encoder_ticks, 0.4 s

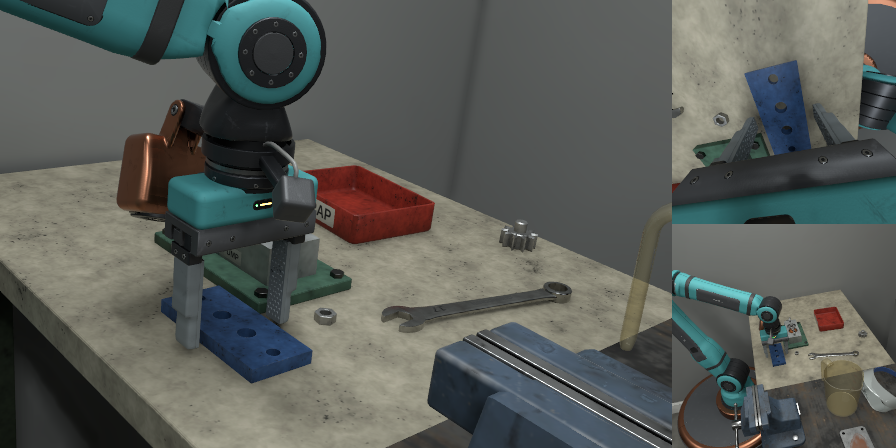R joints 22 -33 141 0 73 -112, 291 -91 18, 0 0 -100, -100 0 0, 78. Camera -76 -586 339, 64 68 -35, 75 -65 11
2293,1668,3649,2047,2876,778,78

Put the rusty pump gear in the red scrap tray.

2226,1671,3558,2047,2963,845,78
